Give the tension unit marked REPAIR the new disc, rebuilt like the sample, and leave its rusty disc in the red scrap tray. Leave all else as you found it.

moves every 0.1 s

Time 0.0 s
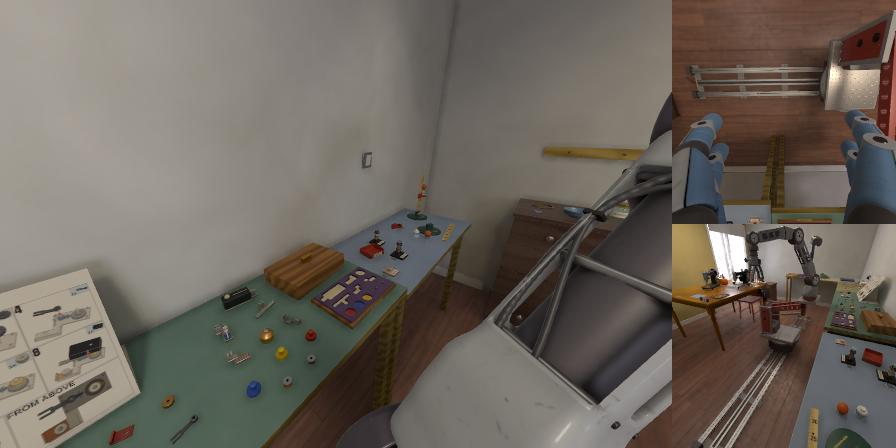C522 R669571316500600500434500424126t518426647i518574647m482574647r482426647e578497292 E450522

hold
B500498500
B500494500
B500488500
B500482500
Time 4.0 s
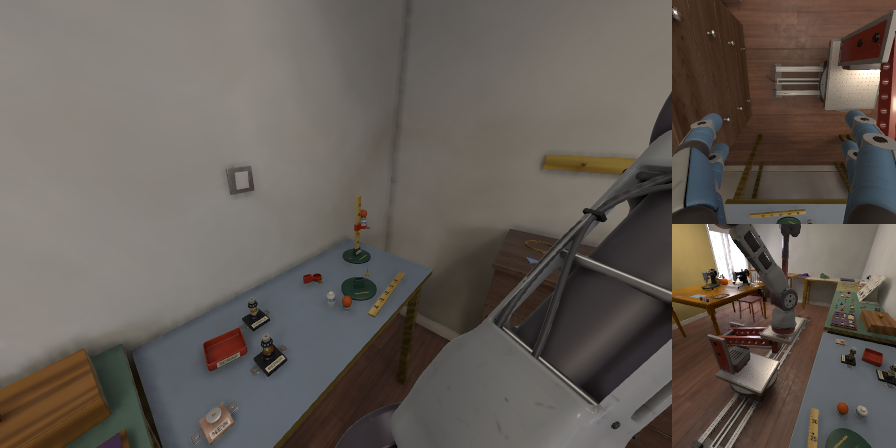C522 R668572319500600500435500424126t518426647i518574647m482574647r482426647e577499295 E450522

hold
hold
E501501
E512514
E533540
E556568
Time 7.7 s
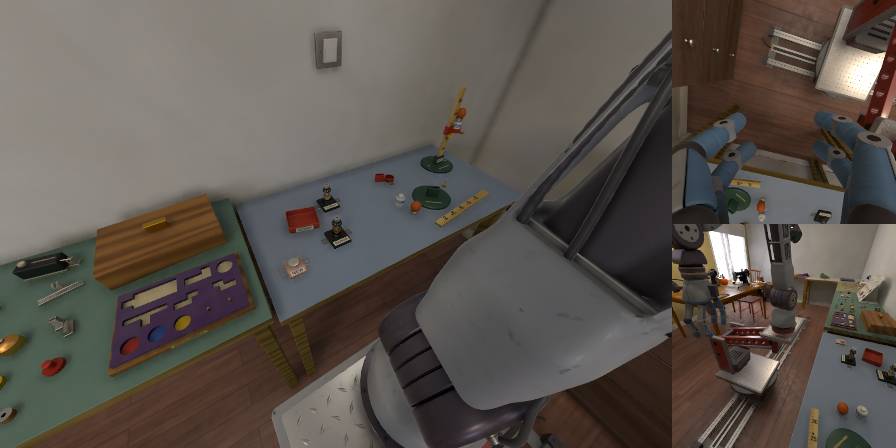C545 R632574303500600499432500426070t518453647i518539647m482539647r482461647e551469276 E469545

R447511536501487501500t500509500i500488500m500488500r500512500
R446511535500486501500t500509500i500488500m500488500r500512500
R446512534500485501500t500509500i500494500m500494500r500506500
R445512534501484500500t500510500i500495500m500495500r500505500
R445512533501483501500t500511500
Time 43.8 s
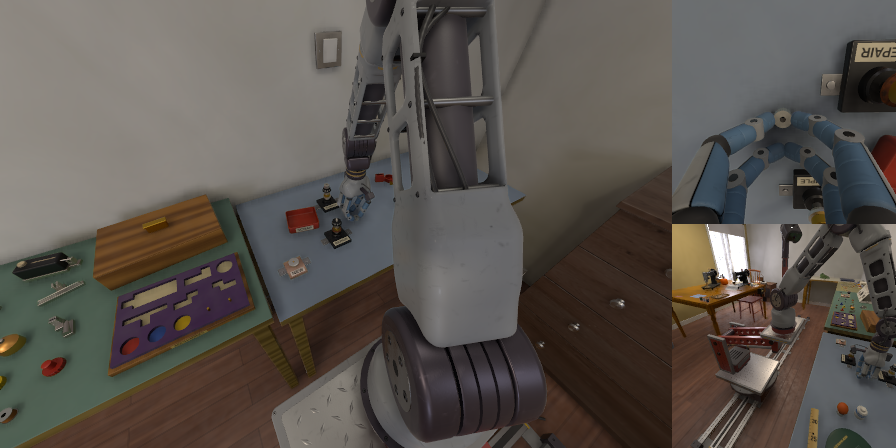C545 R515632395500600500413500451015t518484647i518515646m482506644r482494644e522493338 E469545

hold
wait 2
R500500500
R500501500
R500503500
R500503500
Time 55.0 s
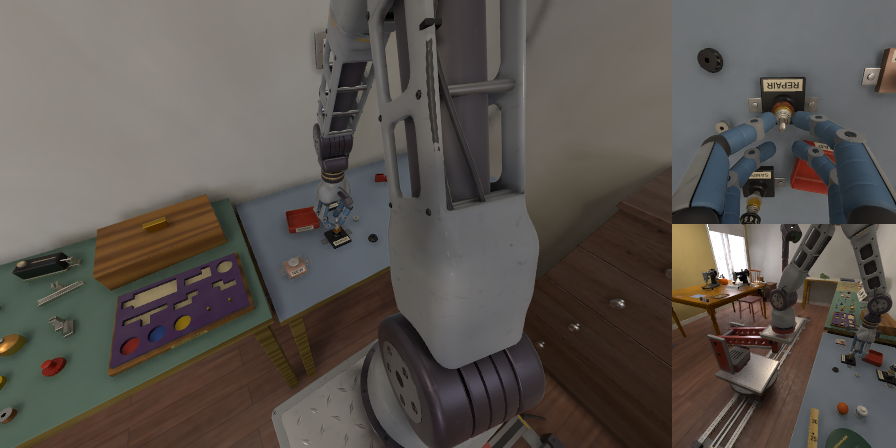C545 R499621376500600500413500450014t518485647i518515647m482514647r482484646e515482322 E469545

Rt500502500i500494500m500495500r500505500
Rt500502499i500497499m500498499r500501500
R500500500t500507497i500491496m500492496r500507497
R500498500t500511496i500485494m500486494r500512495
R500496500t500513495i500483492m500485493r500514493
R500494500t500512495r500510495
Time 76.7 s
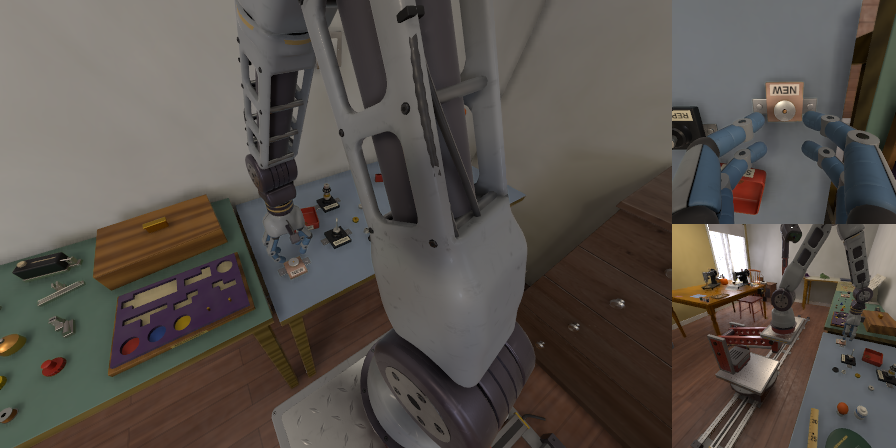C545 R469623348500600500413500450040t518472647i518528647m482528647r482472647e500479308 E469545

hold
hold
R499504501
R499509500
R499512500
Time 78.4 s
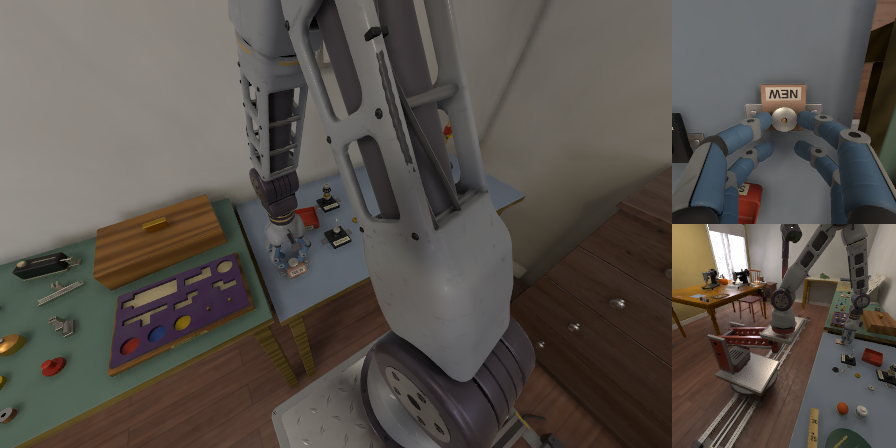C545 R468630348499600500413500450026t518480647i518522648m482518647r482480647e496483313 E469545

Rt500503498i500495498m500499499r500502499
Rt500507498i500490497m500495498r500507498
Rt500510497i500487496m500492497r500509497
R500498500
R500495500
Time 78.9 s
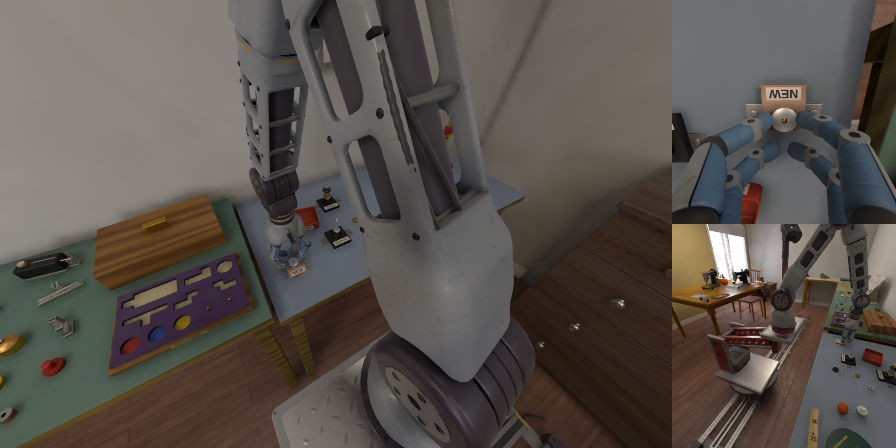C545 R469629348499600500413500450023t518481647i518520647m482510644r482489644e496483313 E469545

R500491500
R499488500
R500483500500500499500
R500478500
R501474501
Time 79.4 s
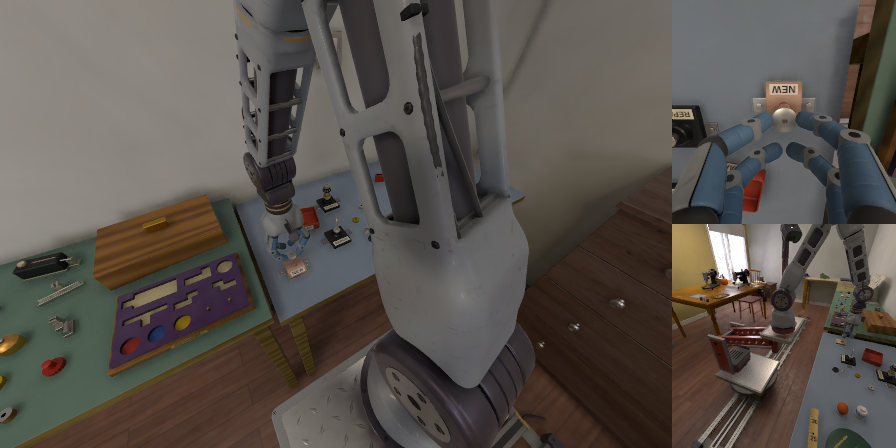C545 R468620348500600500413500450023t518481647i518520647m482509644r482490644e500479307 E469545

R503470503
R510469509
R519472518
R526479525
R531488530
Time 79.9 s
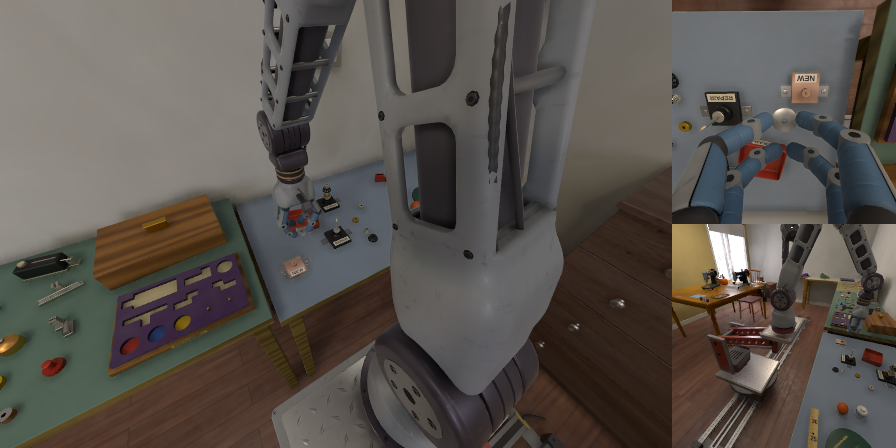C545 R478606357500600500413500450023t518481647i518520647m482509644r482490644e511474301 E469545

R533495532
R533499532
R531502529
R527504525
R521506520
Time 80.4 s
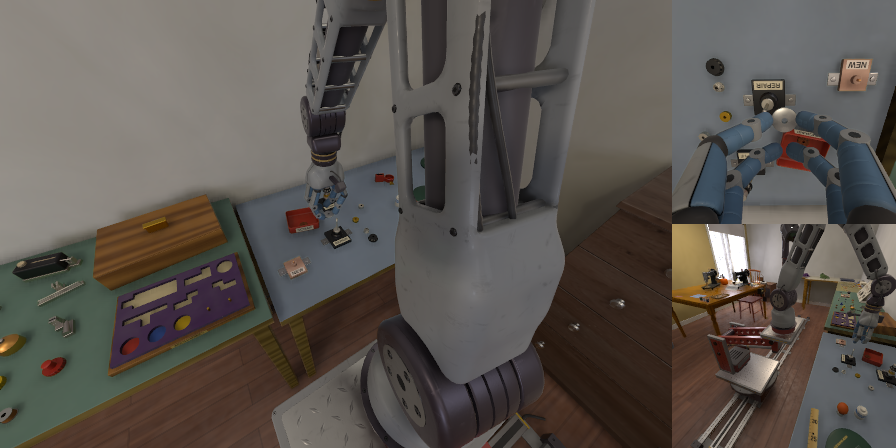C545 R494606372500600500413500450023t518481647i518520647m482509644r482490644e516476309 E469545

R516508515
R511509510
R506508506
R502507502
hold
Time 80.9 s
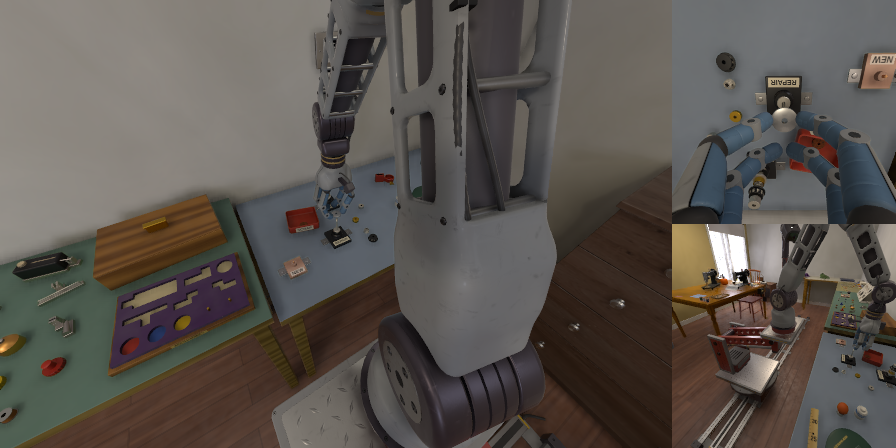C545 R499611376500600500413500450023t518481647i518520647m482509644r482490644e517478314 E469545

hold
hold
R500501500
R500503501
R501505501
R501506500
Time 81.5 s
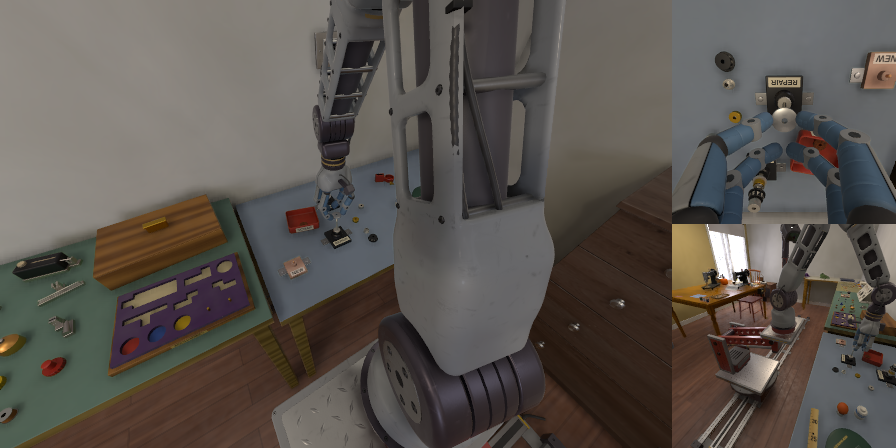C545 R499612376500600500413500450023t518481647i518520647m482509644r482490644e517479315 E469545

R501506499
R500504500
R500503500
R500503500
R500503500
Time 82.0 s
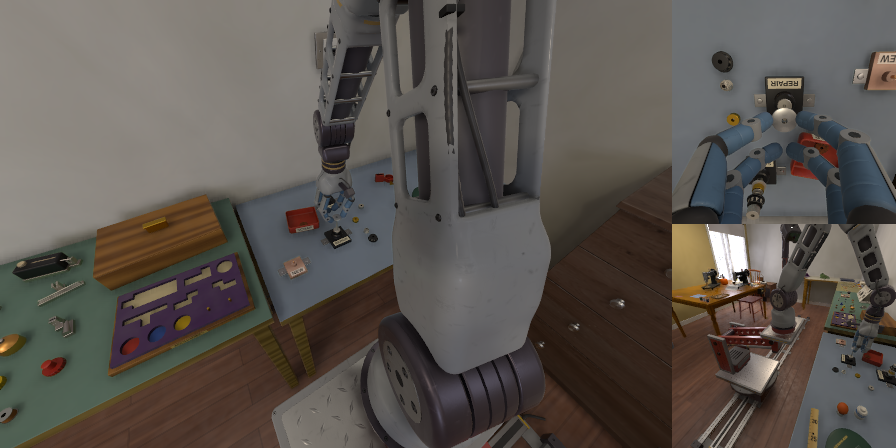C545 R499614376500600500413500450023t518481647i518520647m482509644r482490644e517480317 E469545

R500503500
R500503500
R500503500
R500503500
R500503500
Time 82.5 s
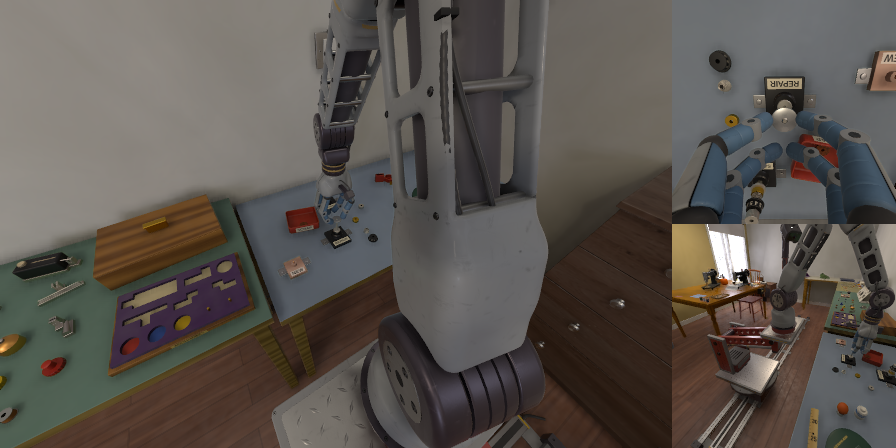C545 R499616376500600500413500450023t518481647i518521647m482509644r482490644e516480318 E469545

R500504500
R500504500
R500503500
hold
hold
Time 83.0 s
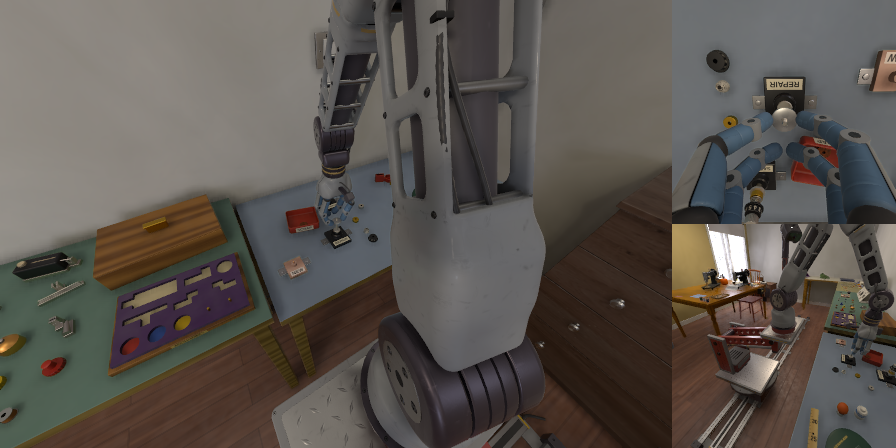C545 R499617376500600500413500450023t518481647i518521647m482509644r482490644e516481319 E469545

R500504500
R500507500
R500511500
R500513500
R500514500
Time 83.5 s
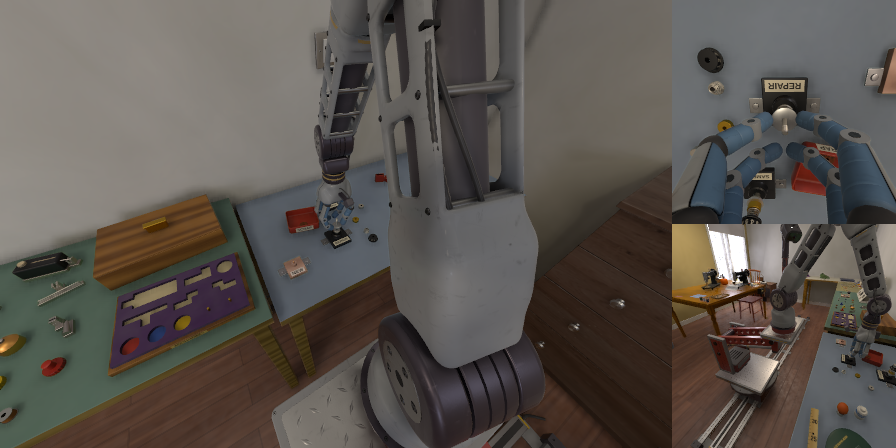C545 R499623376500600500413500450023t518481647i518521647m482509644r482490644e515483322 E469545

R500511500t500506498i500491497
R500507500t500502499i500497499
R500505500t500499500i500501500
Rm500501500r500499500
Rt500499500i500501500m500502500r500498500
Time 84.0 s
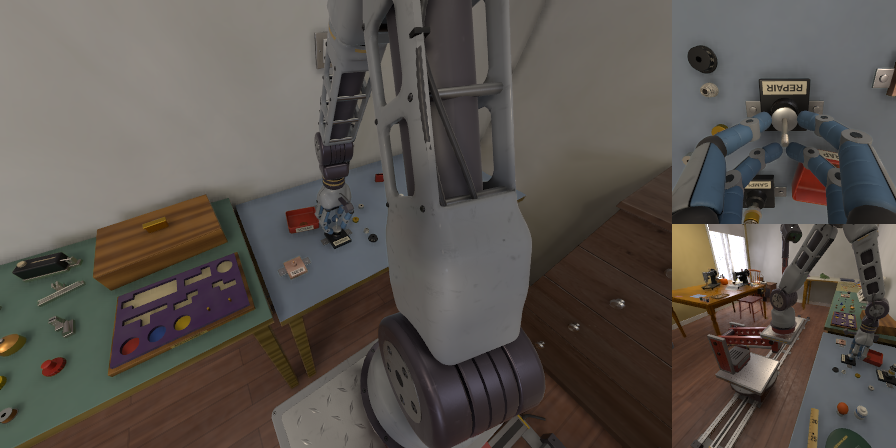C545 R499626376500600500413500450027t518480647i518522647m482510644r482490644e514485325 E469545

Rt500499500
Rt500497500i500503500m500504500r500496500
Rt500494500i500506500m500510502r500490502
Rt500500499i500500499m500507502r500494502
R500497500t500499499i500501499m500509502r500491502
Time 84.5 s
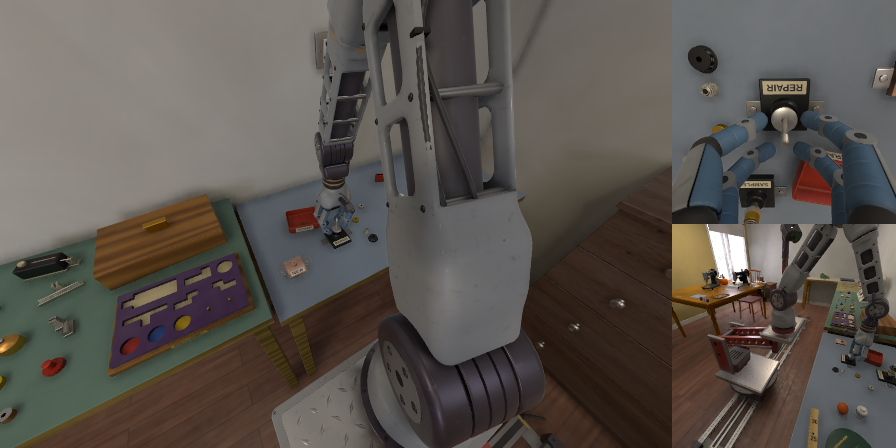C545 R499626376500600500413500450033t518476647i518525647m482518645r482482645e514485325 E469545

R500494500m500506501r500494501
R500490500t500499500i500499500m500505501
R500486500m500503501r500497501
R500480500i500499500
R500477500
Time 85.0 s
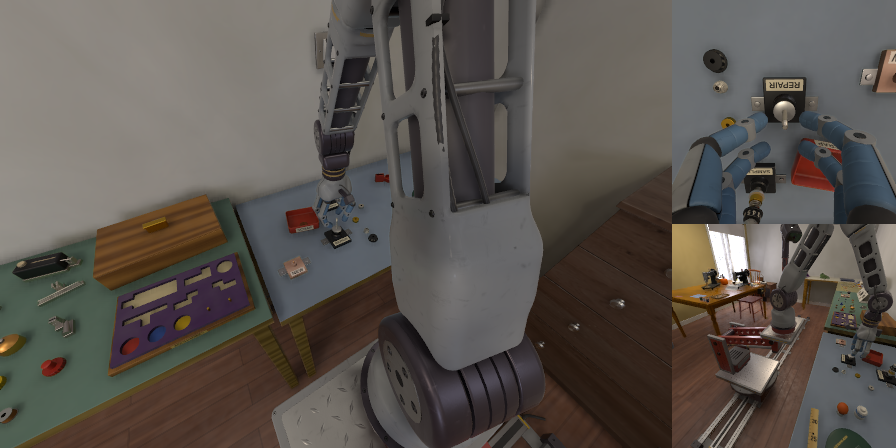C545 R499618376500600500413500450033t518476646i518524646m482524647r482476647e516481320 E469545

R500476500m500501500
R500478500
R502481503
R505484507
R514488516
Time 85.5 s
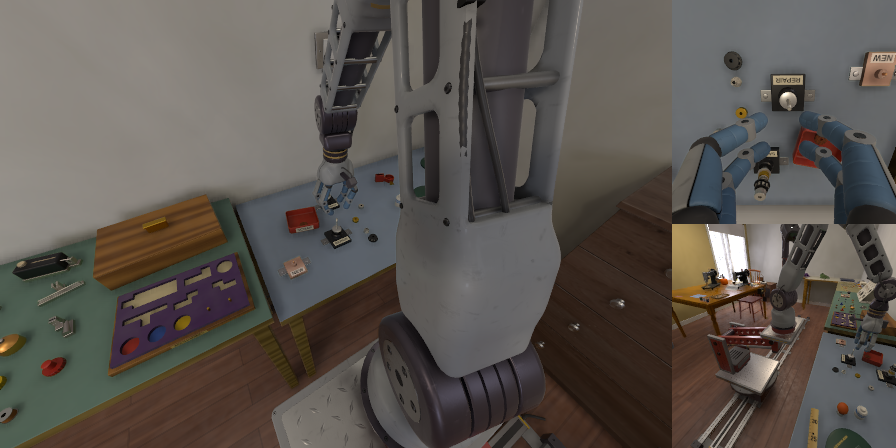C545 R501607379500600500413500450033t518476646i518524646m482525647r482476647e518478313 E469545

R522492525
R526499530
R526506530
R522518525
R516529519
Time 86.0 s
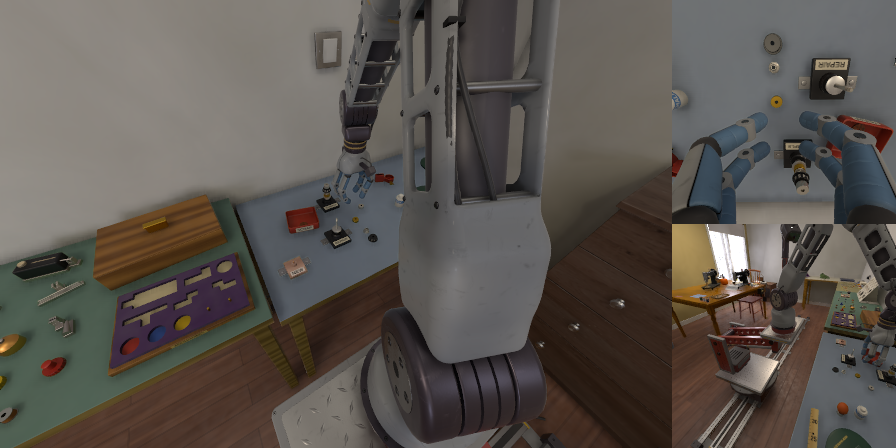C545 R514611393500600500413500450033t518476646i518524646m482525647r482476647e523482323 E469545

R509533511
R504529504
R501522500
R500516500
R500508500
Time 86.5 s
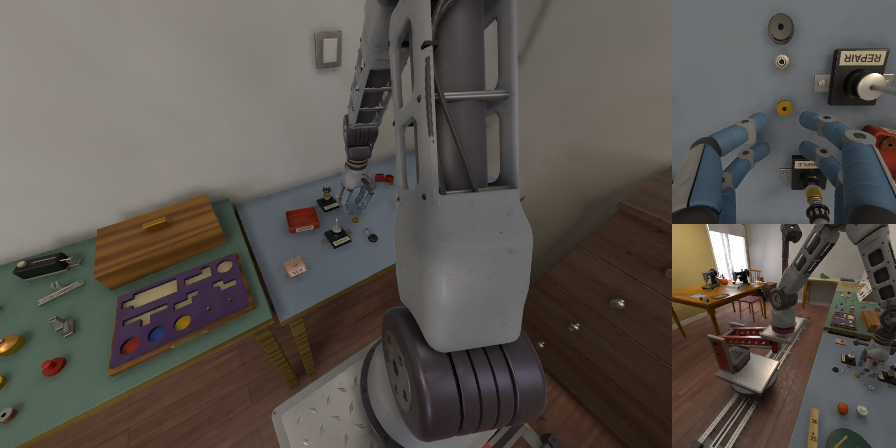C545 R515624395500600500413500450033t518476646i518524646m482525647r482476647e523489333 E469545

hold
R500500500
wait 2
R499503500500498500500
R499507499500495500500
R499512499500493500500
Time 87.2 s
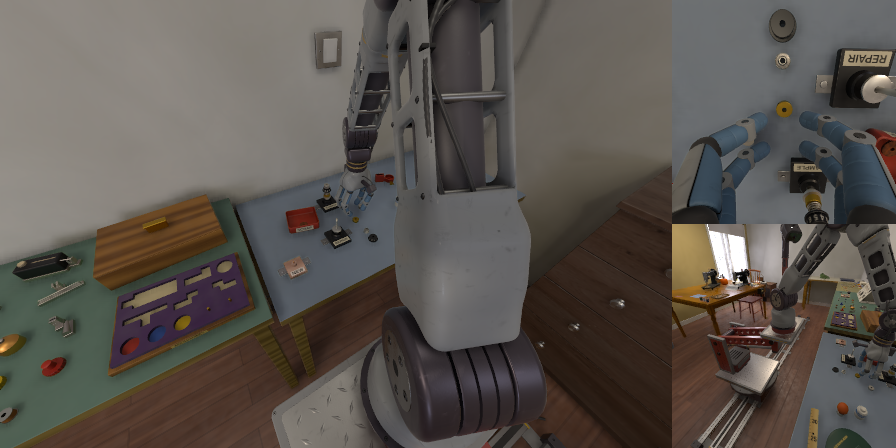C545 R515626395500600500415500447033t518476646i518524646m482525647r482476647e523490334 E469545

R498516499500493500500
R498516499500494500500
R499512499500494500500
R499509499500493500500
R499506500500493500500
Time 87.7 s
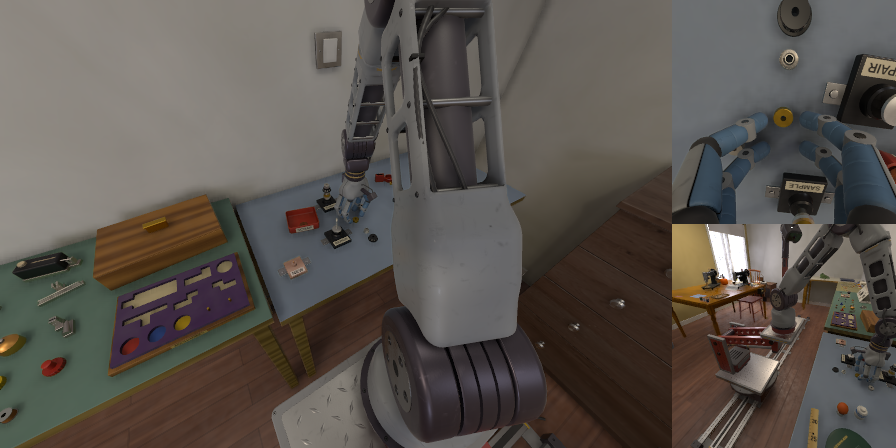C545 R514633394500600500423500437033t518476646i518524646m482525647r482476647e522494338 E469545

R500503500500495500500
R500501500
hold
hold
R500501500
Rt500501500i500499500m500498500r500502500
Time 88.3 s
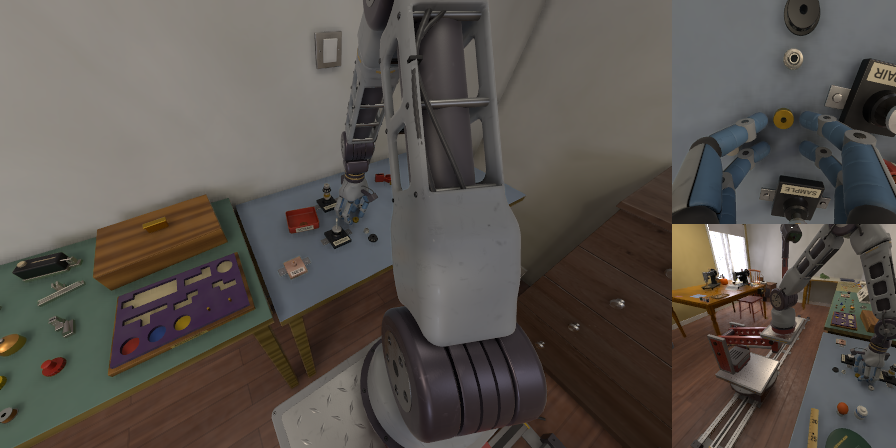C545 R514634394500600500425500433033t518476646i518524646m482525647r482476647e521494339 E469545

R500501499t500505500i500495500m500495500r500506500
Rt500508500i500492500m500491500r500509500
Rt500510500i500490500m500490500r500505500
Rt500504500i500495500m500495500r500506500
Rt500501500i500499500r500502500
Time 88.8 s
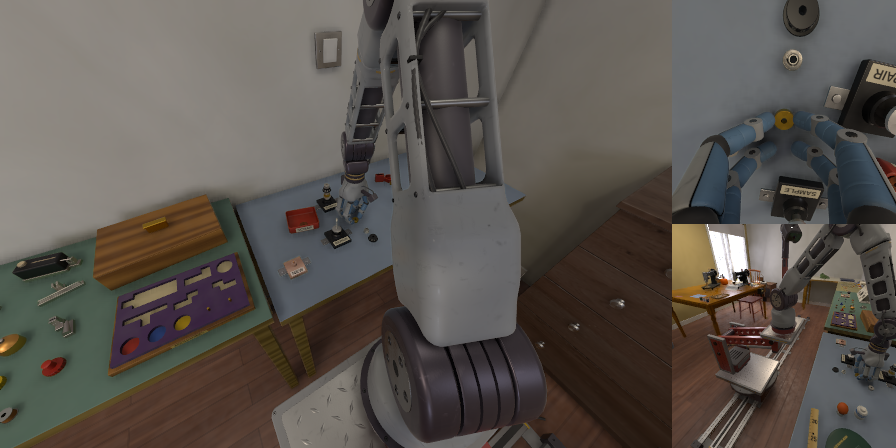C545 R514634394500600500425500433019t518483647i518518647m482515647r482484647e521494339 E469545

Rt500503498i500494498m500496498r500506498
Rt500506498i500492497m500494497r500507497
Ri500491497m500493497r500507497
R500497500500501500500t500506498
R500494500500502500500
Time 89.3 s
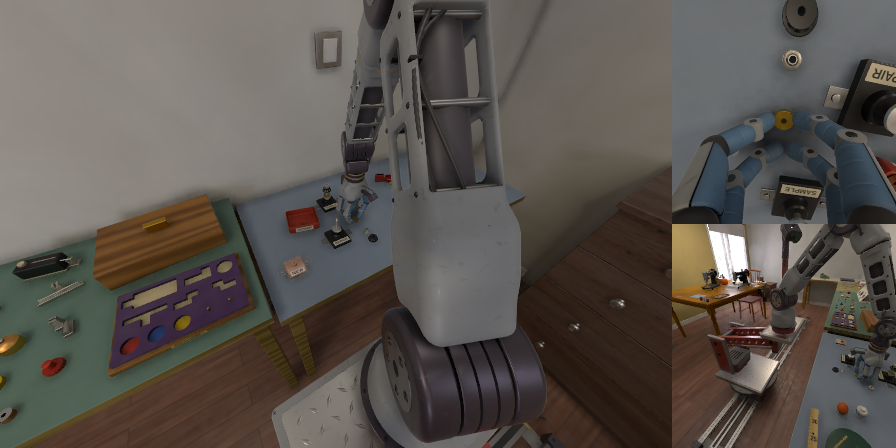C545 R514633394500600500425500434017t518484646i518517646m482508644r482492644e521494339 E469545

R500489500500503500500m500499500
R500485500500503500500
R500481500500503500500
R500477500500504500500
R500471500500504500500
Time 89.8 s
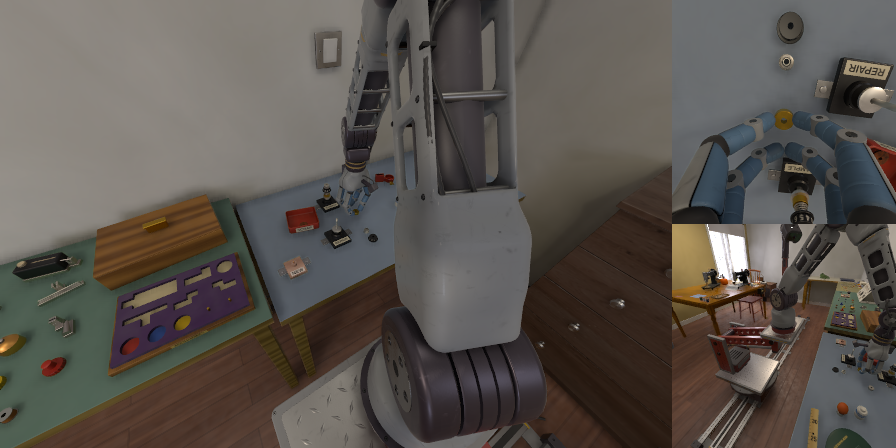C545 R514623394500600500421500439017t518484646i518517646m482508644r482492644e522489333 E469545

R499468499500504500500
R495465494500504500500
R489464488500503500500
R482473480499503500500
R477485473499504500500
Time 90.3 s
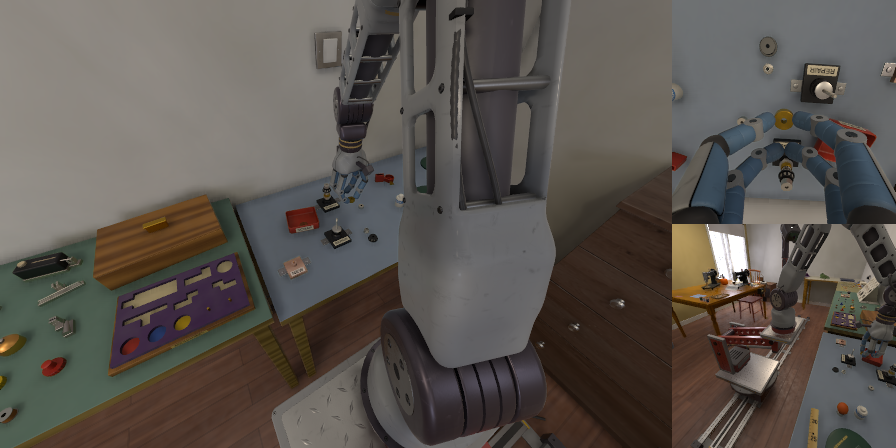C545 R508606387500600500417500445017t518484646i518517646m482508644r482492644e522480320 E469545

R476495473500504500500
R479502476500503500500
R484507481499503500500
R488509487500503501500
R493510493500502501500
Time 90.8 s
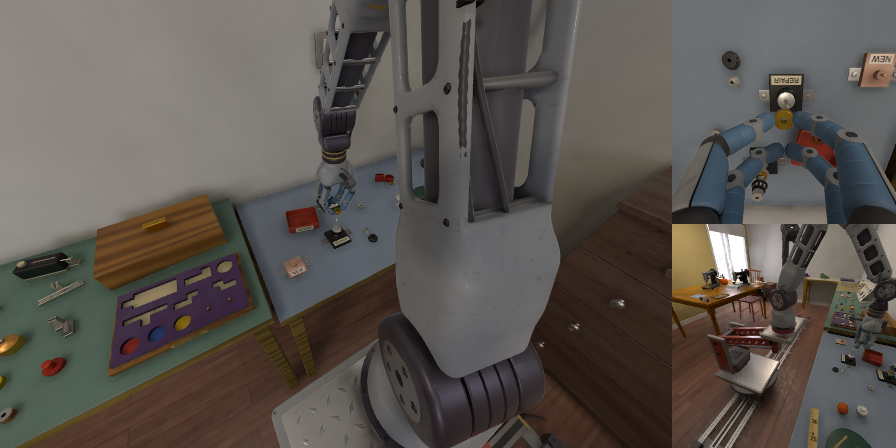C545 R499608377500600500414500450017t518484646i518517646m482508644r482492644e518478313 E469545

R497509496
hold
R500501500
hold
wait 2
R500502500
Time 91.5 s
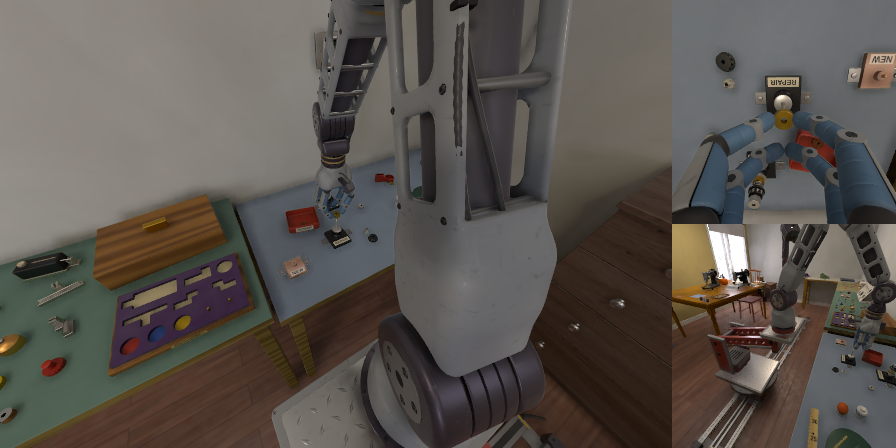C545 R499610376500600500413500450017t518484646i518517646m482508644r482492644e517478314 E469545

R501504499
R501505499
R500503500500501500500
R500503500
R500503500
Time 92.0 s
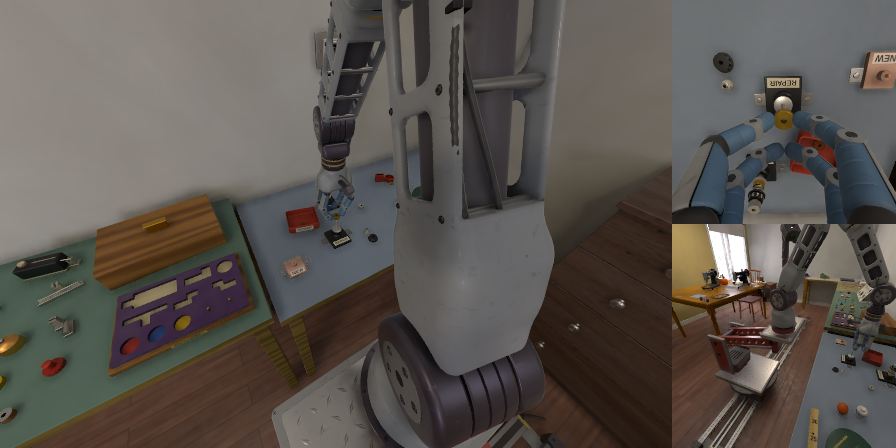C545 R499612376500600500413500451017t518484646i518517646m482508644r482492644e517479315 E469545

R500503500
R500503500
R500503500
R500504500
R500504500
